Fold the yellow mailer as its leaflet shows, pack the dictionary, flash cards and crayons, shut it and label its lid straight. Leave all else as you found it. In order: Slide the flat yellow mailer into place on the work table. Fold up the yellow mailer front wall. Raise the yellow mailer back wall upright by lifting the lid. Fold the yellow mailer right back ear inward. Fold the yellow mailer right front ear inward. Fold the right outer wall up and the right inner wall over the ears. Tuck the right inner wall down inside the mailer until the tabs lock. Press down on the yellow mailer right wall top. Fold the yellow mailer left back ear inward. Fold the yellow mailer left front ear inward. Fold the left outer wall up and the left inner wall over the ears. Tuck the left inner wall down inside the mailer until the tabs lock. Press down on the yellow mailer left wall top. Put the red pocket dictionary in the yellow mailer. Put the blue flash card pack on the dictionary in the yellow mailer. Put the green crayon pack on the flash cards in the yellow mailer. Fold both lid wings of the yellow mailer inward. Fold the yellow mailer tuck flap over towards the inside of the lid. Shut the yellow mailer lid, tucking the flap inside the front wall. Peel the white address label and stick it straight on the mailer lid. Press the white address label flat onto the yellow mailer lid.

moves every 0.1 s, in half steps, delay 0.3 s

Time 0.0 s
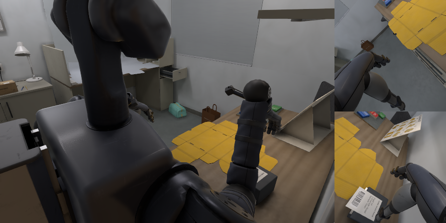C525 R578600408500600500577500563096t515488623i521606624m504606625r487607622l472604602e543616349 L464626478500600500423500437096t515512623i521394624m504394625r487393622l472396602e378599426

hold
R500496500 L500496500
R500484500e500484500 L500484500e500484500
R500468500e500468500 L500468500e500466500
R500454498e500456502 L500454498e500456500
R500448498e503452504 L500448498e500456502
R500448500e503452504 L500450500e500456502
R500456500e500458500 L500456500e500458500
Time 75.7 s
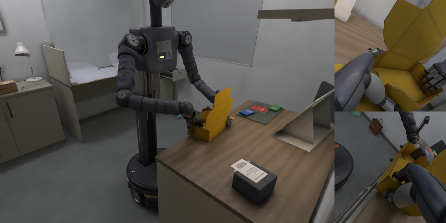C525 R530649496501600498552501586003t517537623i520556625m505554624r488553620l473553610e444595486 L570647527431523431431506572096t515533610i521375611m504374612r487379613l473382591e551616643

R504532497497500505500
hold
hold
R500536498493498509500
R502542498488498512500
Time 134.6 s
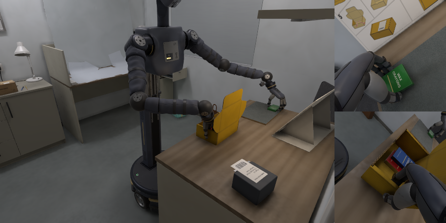C525 R551649485497600494562506578004t515532623i521552625m504551623r487548621l472588610e463595477 L686650576500600499434500575053t515492625i521425626m504423625r488425622l473427609e601587629

hold
Li500510498m500504499
L502496498
L500470498
L493442495500504500500
L463436484502518500500
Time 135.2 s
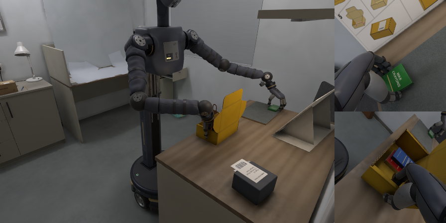C525 R551649485497600494562506578004t515532623i521552625m504551623r487548621l472588610e463595477 L686650576500600499434500575051t515491625i521425625m504425625r488425622l473429609e601587629

L430446469500532500500
L408462461500542502500
L401474456500546502500
L399480454500546502500
L397480454500548502500
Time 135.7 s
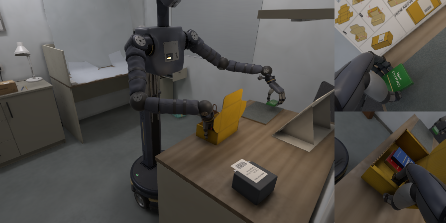C525 R551649485497600494562506578004t515532623i521552625m504551623r487548621l472588610e463595477 L676636572500600500447501585051t515491625i521425625m504425625r488425622l473429609e599585640

L395482455500548502500
L397486454498548500500
L397488452498546500500
L396492451500546502500
L396496451500546502500
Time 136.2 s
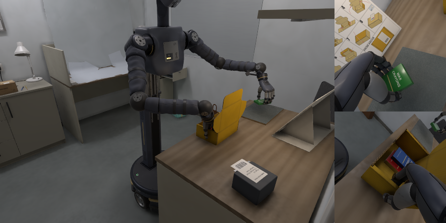C525 R551649485497600494562506578004t515532623i521552625m504551623r487548621l472588610e463595477 L648631561500600500487500599051t515491625i521425625m504425625r488425622l473429609e597586644

L398498450500546502500
L399498452500546502500
L398498450500544502500
L398500448500542500500
L402500446498538500500
